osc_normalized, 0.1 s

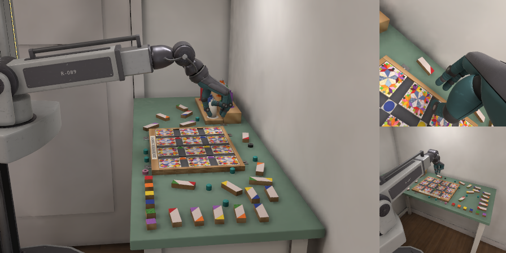R 673 198 116, 0 0 -100, 95 31 0, 26, tips 15 27 122, 24 68 123, 6 69 123, -9 32 78, -18 32 70. Base. Camera 814 -1173 557, -16 93 -34, 99 17 0

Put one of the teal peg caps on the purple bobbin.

[0.008, -0.142, -0.023, -0.010, -0.005, 0.016, 0.44, 0.000, 0.000, 0.000, 0.000, 0.000, 0.000, 0.000, 0.000, 0.000, 0.000, 0.000, 0.000, 0.000, 0.000, 0.000, 0.000, 0.000, 0.000]
